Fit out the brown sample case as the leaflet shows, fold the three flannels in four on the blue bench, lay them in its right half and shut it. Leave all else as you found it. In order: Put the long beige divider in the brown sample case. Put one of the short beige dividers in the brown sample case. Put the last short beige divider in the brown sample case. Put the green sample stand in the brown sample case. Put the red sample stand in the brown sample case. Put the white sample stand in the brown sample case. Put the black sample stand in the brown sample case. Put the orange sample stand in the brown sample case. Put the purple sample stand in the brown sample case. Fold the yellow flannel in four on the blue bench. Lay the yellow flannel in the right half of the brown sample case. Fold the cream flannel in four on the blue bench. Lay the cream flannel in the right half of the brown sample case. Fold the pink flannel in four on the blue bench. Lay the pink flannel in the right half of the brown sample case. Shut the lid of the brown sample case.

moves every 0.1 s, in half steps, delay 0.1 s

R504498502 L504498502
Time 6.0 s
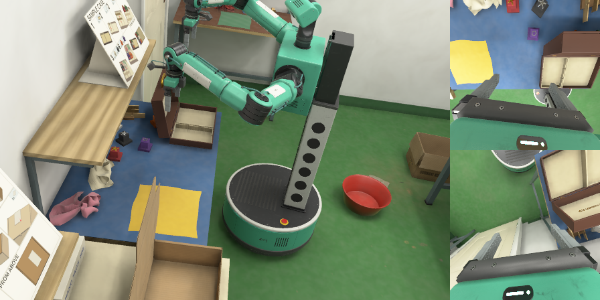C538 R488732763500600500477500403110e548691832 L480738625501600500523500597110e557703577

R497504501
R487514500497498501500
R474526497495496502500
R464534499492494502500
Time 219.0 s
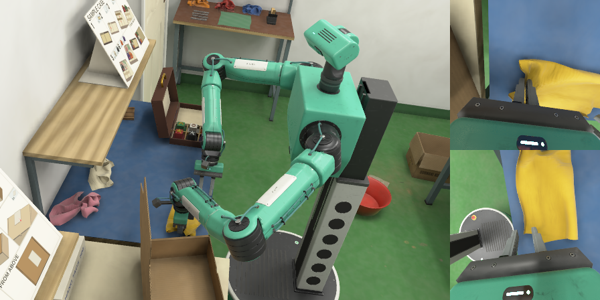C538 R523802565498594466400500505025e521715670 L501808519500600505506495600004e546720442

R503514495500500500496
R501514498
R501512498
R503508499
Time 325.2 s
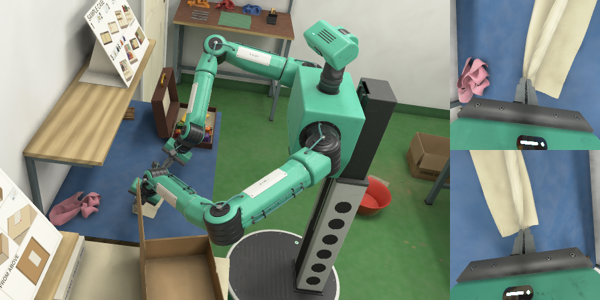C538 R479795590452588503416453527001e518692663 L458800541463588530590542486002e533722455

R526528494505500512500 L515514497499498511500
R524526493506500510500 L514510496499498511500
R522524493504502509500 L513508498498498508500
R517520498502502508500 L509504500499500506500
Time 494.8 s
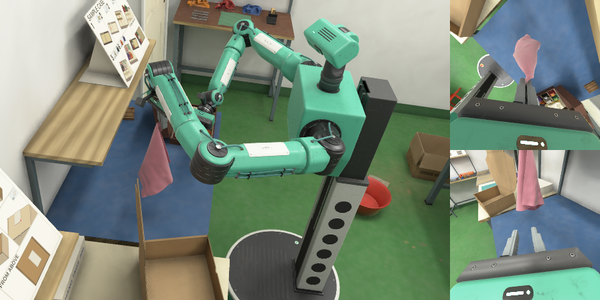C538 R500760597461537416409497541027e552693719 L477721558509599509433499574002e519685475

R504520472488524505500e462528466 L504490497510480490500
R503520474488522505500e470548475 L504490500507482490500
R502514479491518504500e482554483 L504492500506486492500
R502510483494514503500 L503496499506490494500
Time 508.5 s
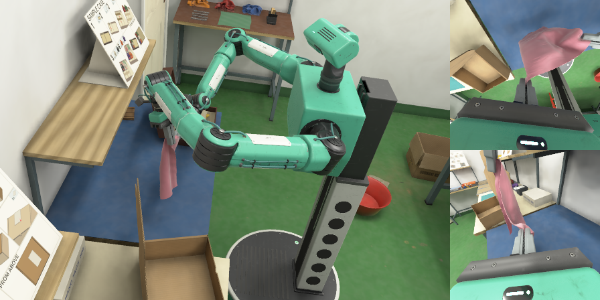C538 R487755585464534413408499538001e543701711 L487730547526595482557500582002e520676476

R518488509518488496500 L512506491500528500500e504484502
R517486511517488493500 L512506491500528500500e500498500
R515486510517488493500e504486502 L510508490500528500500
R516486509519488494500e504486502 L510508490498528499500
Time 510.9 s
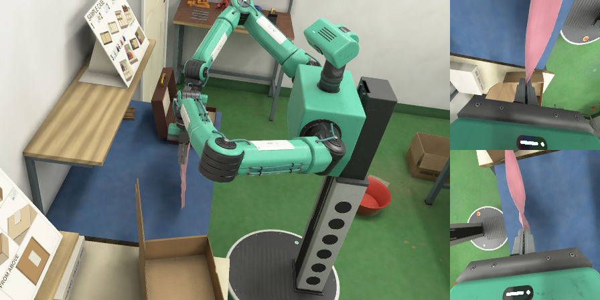C538 R500742593498593464400500506001e540656690 L497743538498595468600500495002e525677468

hold
hold
R503498499
hold
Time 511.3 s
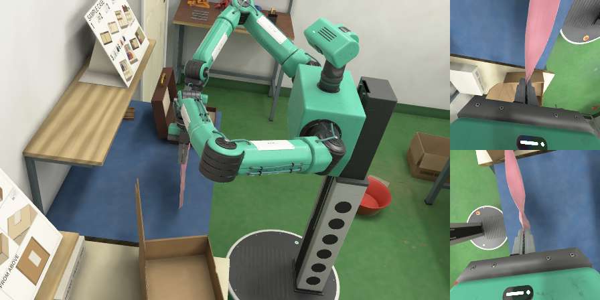C538 R500742593497593464400499506001e540656690 L497743538498595468600500495002e525677468

hold
hold
hold
hold
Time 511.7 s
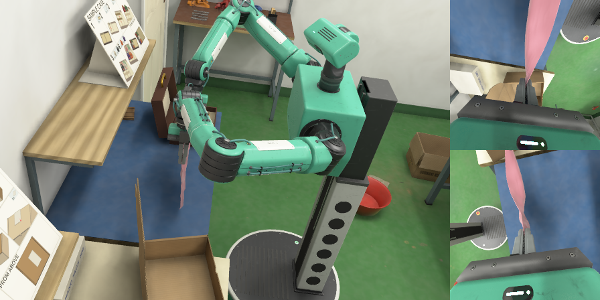C538 R500742593497593464400499506001e540656690 L497743538498595468600500495002e525677468

hold
hold
R503500504 L501500498
R503500506 L502502496
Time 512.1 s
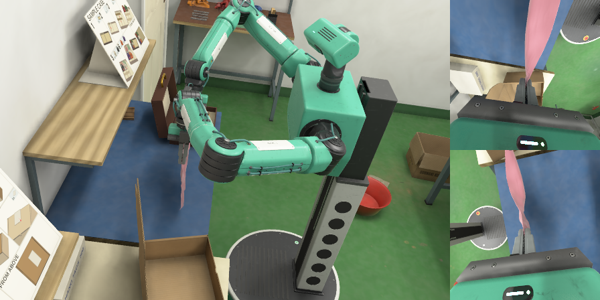C538 R500742593497593464400499506001e540656690 L497743538498595468600500495002e525677468

R503502506 L502504496
R502500505 L502504496
hold
hold
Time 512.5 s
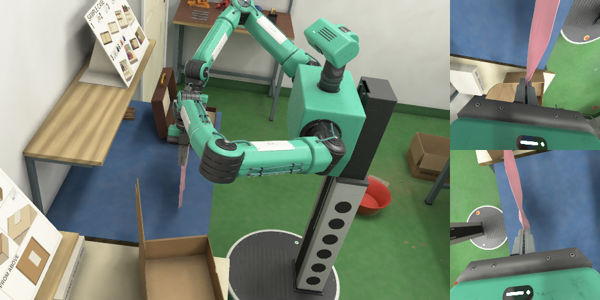C538 R500743594497593464400499506001e540656691 L496744537498595468600500495002e525678467

hold
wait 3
R504508500 L504506500
R504516500503498499500e491504491 L507514499
R504524502e489506487 L505524498
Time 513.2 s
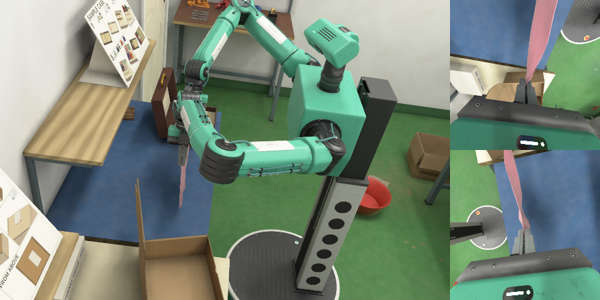C538 R500744594497593464400499506001e540657690 L497745537498595468600500495002e525678467

R502526501503498499500 L503528499
R496528500 L496528500
R488526501 L487524502
R478524502 L476522503
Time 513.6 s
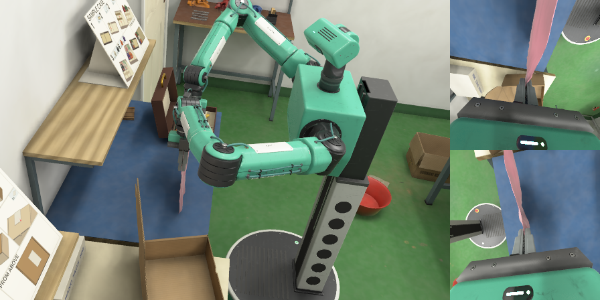C538 R499750594498594466400500505001e537659688 L496751537499595467600500495002e524682468

R469524504 L469522504
R466522504 L467522503
R467522503 L467522503
R470520502 L470520502e490506519
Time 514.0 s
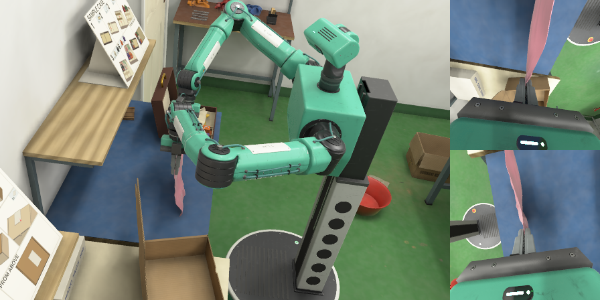C538 R493755595499594466400500505001e534663687 L490755537499595467600500495002e522684469

R472522501 L471522503
R474522502 L471520503
R471522503e483520484 L471522503
R471522503e483520484 L472522501
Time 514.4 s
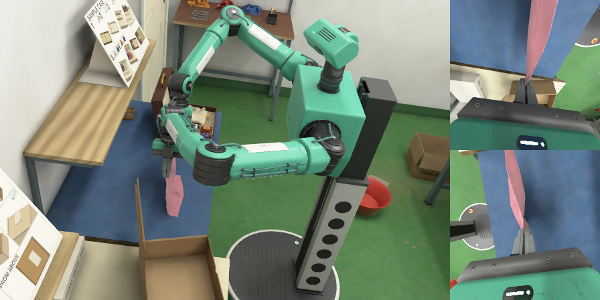C538 R486760595499594466400500505001e531669685 L482761537499595467600500495002e520687473

R472522501e484526487 L474522502
R474524502502500501500 L473522504
R473524504 L473524504
R473522504 L472522501
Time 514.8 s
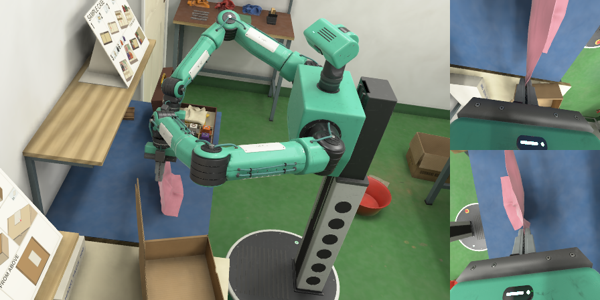C538 R479766595499594466400500505001e528674682 L476766538499595467600500495002e518690476

R474524502 L474524502
R474524502 L474524502
R476526503 L474524502
R477526501 L476526503
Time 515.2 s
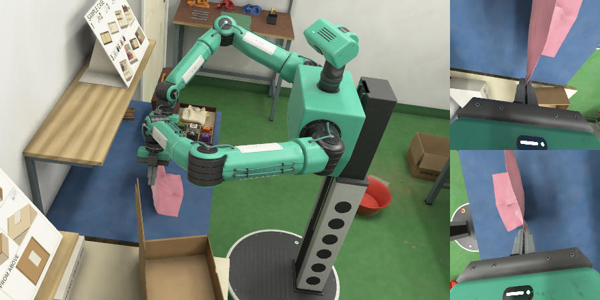C538 R473771596499594466400500505001e525680680 L470772538499595467600500495002e516693480

R477526501 L478526504
R478524502 L478524502
R481524501 L479522500
R486518501 L486518501
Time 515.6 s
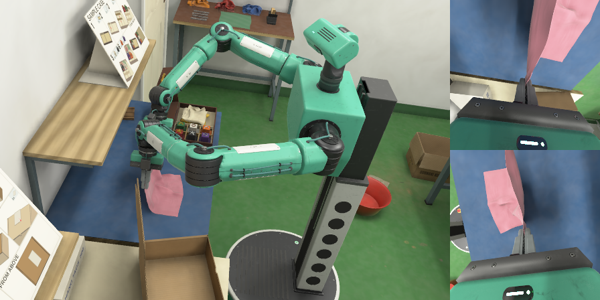C538 R468777596499594466400500505001e523685678 L464778538499595467600500495002e514697483

R490512501 L490512501
R497504501 L496506500
R500500500
hold
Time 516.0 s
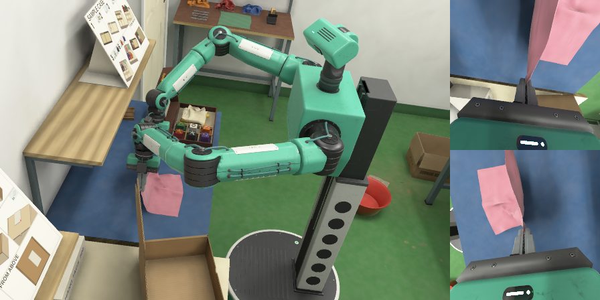C538 R465780596498594466400500505001e523687677 L462781539498595467600500495002e514699484

hold
hold
R506492501 L507492499
R513484500499500502500 L513484500499502502500
R518474501499502502500 L518476501501502503500e504480493
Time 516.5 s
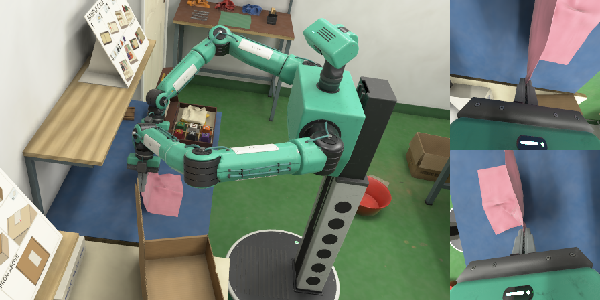C538 R466779596498594466400500505001e523686678 L463780538498594467600500494002e514698483

R522470501501502503500e508474506 L523470499501500503500e504480488
R525466500501502503500e508468506 L526466498501500503500e508482486
R526462498500502504500 L528464499500502504500
R528464499 L528464499
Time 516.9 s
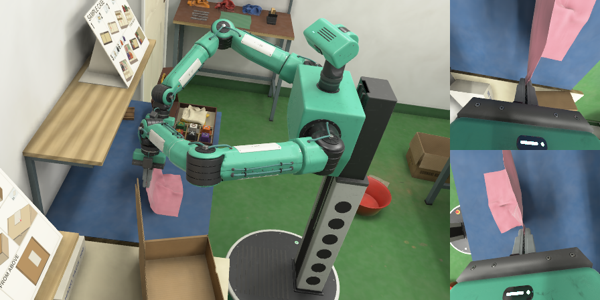C538 R470773596496594466400498506001e525680679 L467774538496595468600503494002e516694480

R530464500499500502500 L528464499499502502500
R528464499501500503500 L528464499501502503500
R528464499501500503500 L528464499501500503500
R529464497500502504500 L529464497501500503500
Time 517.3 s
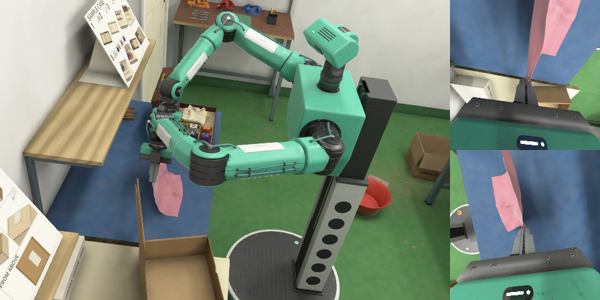C538 R476765596493594466400495507001e528673682 L473766538493594468600505493002e518690476

R529464497 L528464499
R528466499 L528466499498502504500
R525470500501500503500 L525470500
R521474500 L521476500501500503500
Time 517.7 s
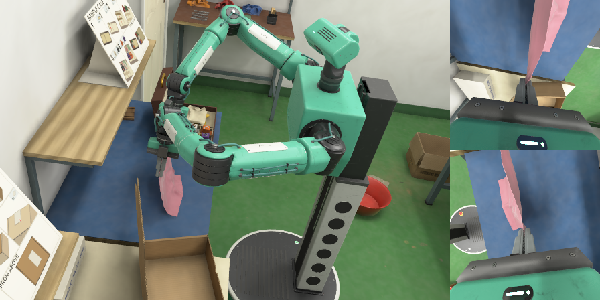C538 R481758595491594466401493508001e531667684 L478759538490594468599507492002e520686473

R516482500e507484499 L517482498
R510490499 L510490499
hold
hold
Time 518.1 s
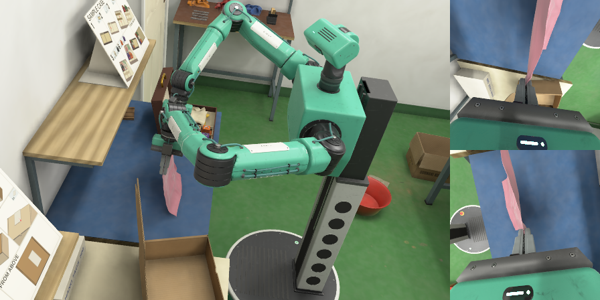C538 R484755595490594466401492508001e533662685 L481756537490594468599508492002e521684471

R502498501499500502500
hold
hold
R502498501
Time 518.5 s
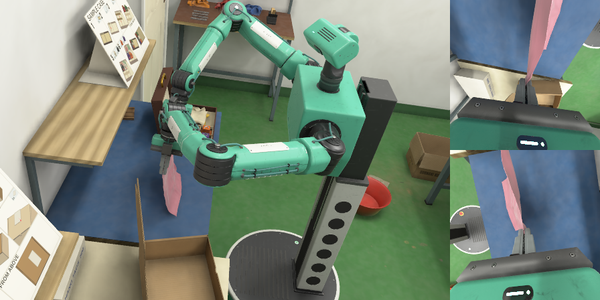C538 R484755595490594466401492508001e534662685 L481756538490594468599508492002e521684471

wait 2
R500498500
hold
R502498501
hold
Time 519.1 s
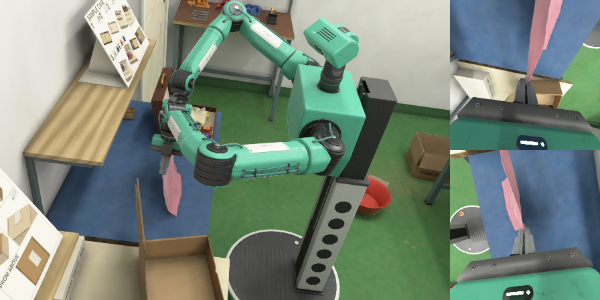C538 R484755595490594466401492508001e534662685 L481756538490594468599508492002e521684471

hold
R496498500 L496498500499502502500
R488498501 L487498502e496496507
R481500501501502503500 L480498503501502503500e494498511
R478502502 L476498503500500504500e493502512
R477506501500500504500 L477506501500500504500e493504512
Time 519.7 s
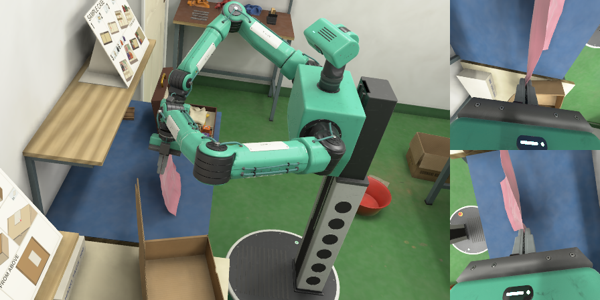C538 R480755595488594467401491509001e532663684 L477756538488594468599509491002e520684473

R477512501500500504500 L477512501500502504500
R476518503502502505500 L476518503500502504500
R477524501502502505500 L476524503500502504500
R478526502500502504500 L478524502502502505500
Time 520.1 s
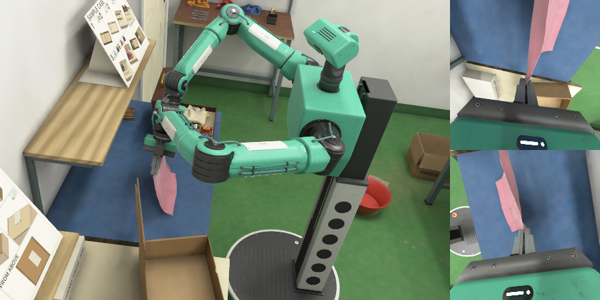C538 R475758596486593467401488509001e531665682 L472759538486594468599512490002e520685474

R478524502500502504500 L478522502501502507500
R478520502501502507500 L478520502501502507500
R478522502501502507500 L478522502499502506500
R478522502499502506500 L478522502500502504500
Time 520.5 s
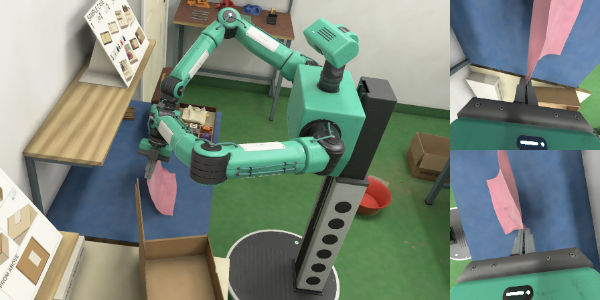C538 R470764596482593467402485511001e529669680 L467764539481593469598516489002e518688476

R478522502499502506500 L478522502502502505500
R478522502502502505500e489528494 L478522502501502507500
R481522501502502505500e488538498 L479522500501502507500
R478522502501502507500e489536499 L478522502501502507500
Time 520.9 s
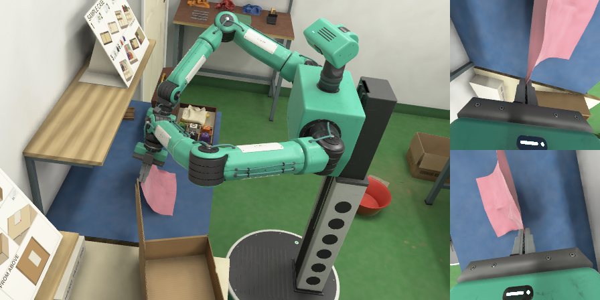C538 R465769596478592468403481512001e527673679 L462770539477592469597520488002e517691477

R478522502499502506500e490526493 L478522502499502506500
R478522502499502506500e489524487 L478522502500502504500
R481522501501502507500 L478522502502502505500
R483522502 L481522501501502507500
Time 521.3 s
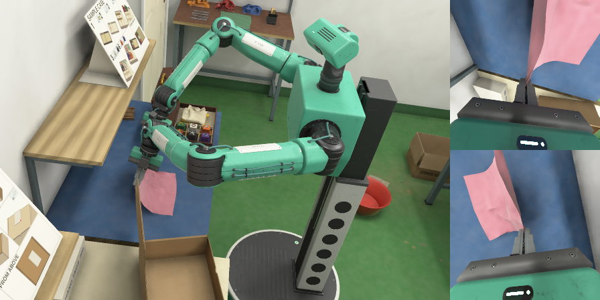C538 R460774596474591468404477514001e525678677 L457775539473591469596523487002e516694480

R485520503502502505500e491532495 L484520500501504507500
R488516501500502504500e493536501 L488514501
R490510501500502504500e496528503 L492510502501500503500
L496504503499500502500
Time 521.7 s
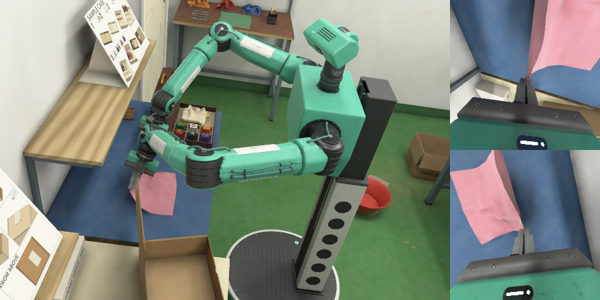C538 R456779596470590469405473515001e523684677 L453780539469591471595527485002e515697481

L500500500
hold
hold
hold
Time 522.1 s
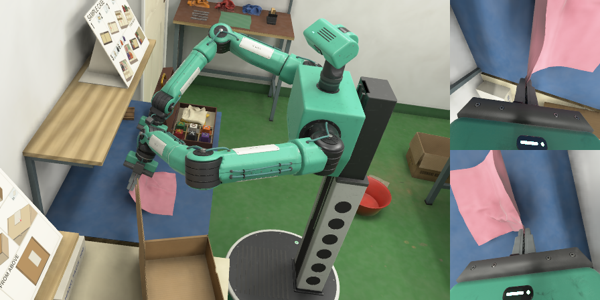C538 R455780597469590469405473515001e523684677 L452781539469590470595528485002e515698481

hold
R506500501 L507498499
R510502503501498498500 L514498499501498498500
R515504506502498496500 L522500498500498496500
R518506505503498495500 L526502498500498496500e500498500
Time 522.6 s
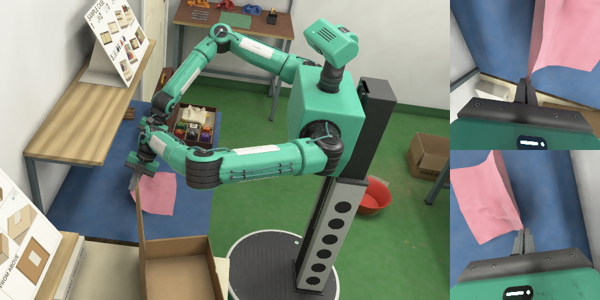C538 R457780597471591469404474514001e524684677 L454781539471591470595526486002e515698480

R520506504503498495500 L529504497500498496500
R523506503502498496500 L529504497500498496500
R523508503502500496500 L529506497500498496500
R521508502502500496500 L524506497500498496500
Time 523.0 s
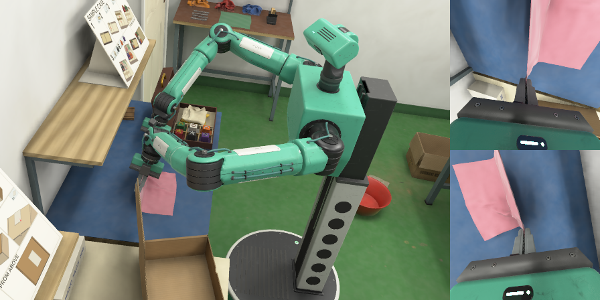C538 R460782598474592470404477513001e524684678 L459782538474592470596524487002e516697479

R517506502502498496500 L520504497
R512504502 L516502500
L510500499
R504500500
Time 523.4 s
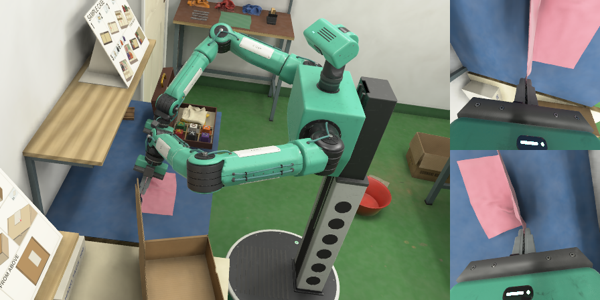C538 R463784598476593471403479512001e524684678 L463783538475592470597522488002e517698478

hold
hold
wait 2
R509500500501502503500 L509502500
R516502500e500510504 L515506501501502503500
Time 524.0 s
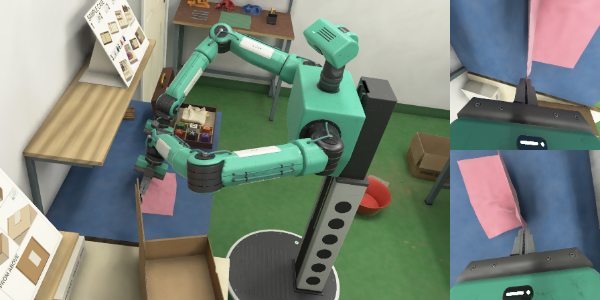C538 R463784598476593471403478512001e524684678 L463783538475592470597522488002e517698478

R521506500501502507500e501522512 L521510500501504507500
R525510500501502510500e504522518 L525512500500504509500
R529514497501504510500e503524515 L530514500500504509500
R529514497503504511500e501520510 L532516499499504511500
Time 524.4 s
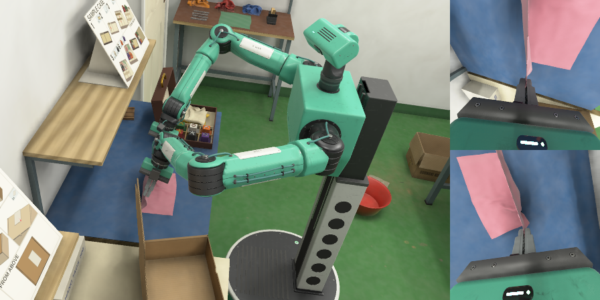C538 R468786598469591473405472514001e525687682 L468786538469591471595527485002e518699475

R529516497503504511500e499512502 L532520499501504512500
R530518498503504511500 L530520498501504510500
R530520498503502511500 L529520497501504510500
R529522497503502511500 L528520499502504513500
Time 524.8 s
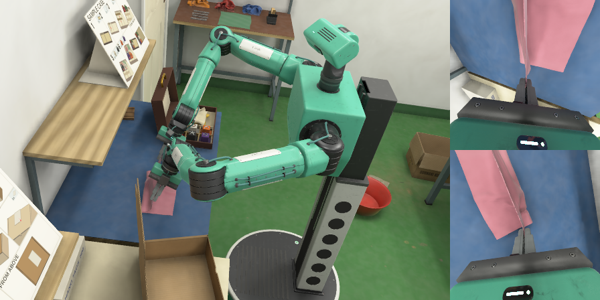C538 R474790597462589476408465516001e525689682 L474790538462588472592534483002e519701473

R526522498503504511500 L528522499502504513500
R528522499505504512500 L528524499501504510500e502512496
R526522498504504514500 L526524498501504510500
R526522498502504513500 L525522500502504513500
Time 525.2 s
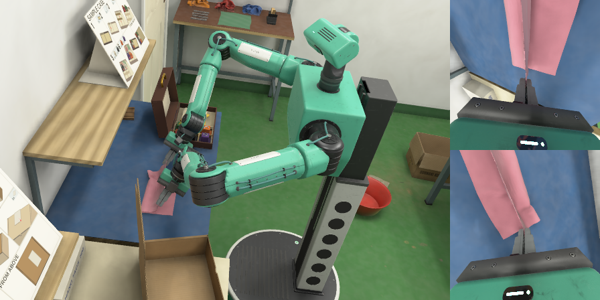C538 R479795597454586479411457516001e524695683 L479795538454585475589542481002e520704471

R526524498502502513500 L526524498502502513500
R523524499503502511500e498534495 L525526500501504512500
R521524500503502511500e497532489 L522526498499504511500
R521522500501502510500 L519522499500504509500
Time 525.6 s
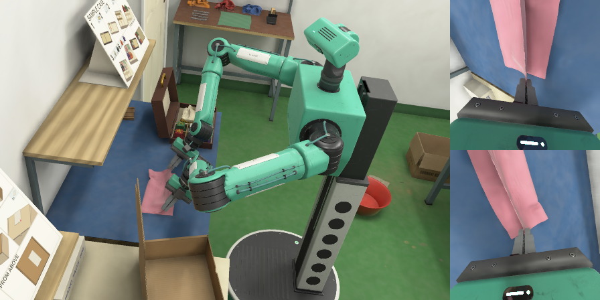C538 R484800596446582482416449517001e524703683 L485801537446581477584550479002e520708470

R518518501501502507500 L516518500501502507500
R512510499502502505500 L511512501501502507500
R506506501 L508506502
hold
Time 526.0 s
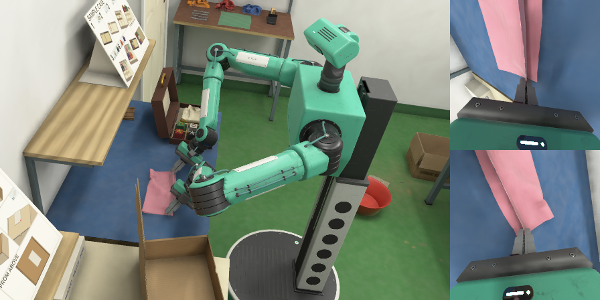C538 R487804596442580483419445518001e524708683 L487805537442578478581554477002e521713471

R502498501499500502500
hold
hold
R506500501 L504498500
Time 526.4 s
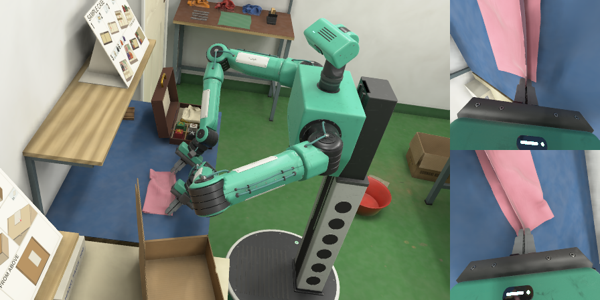C538 R487804596442579483419444518001e525709683 L487805537442578478581554477002e521713471

R512500499 L510498499
R513500500 L512500499
R512498499 L510500499
L507500499
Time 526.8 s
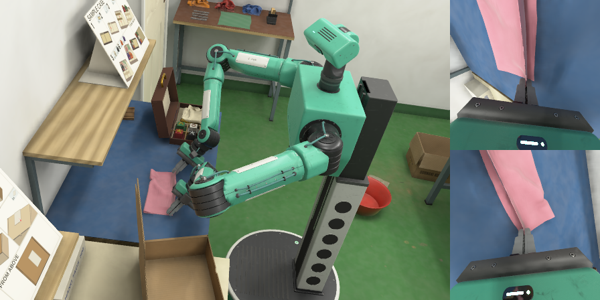C538 R488804596442579483419444518001e525710683 L489805537442578478581554478002e521713470

hold
hold
hold
hold
R504496500500500500514 L504494500500500500514
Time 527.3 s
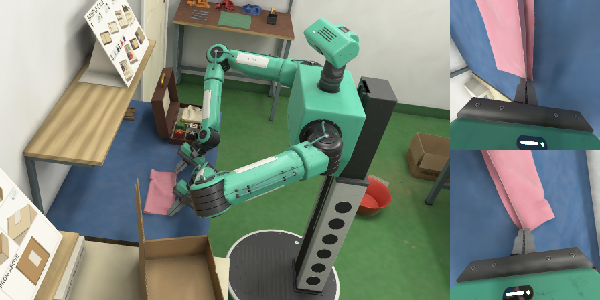C538 R489804596442579483419444518001e525710683 L489805537442578478581554477002e521713470

R509494500 L506492501
R511492501 L509492500
R513492500 L513492500
R516488500 L518488501
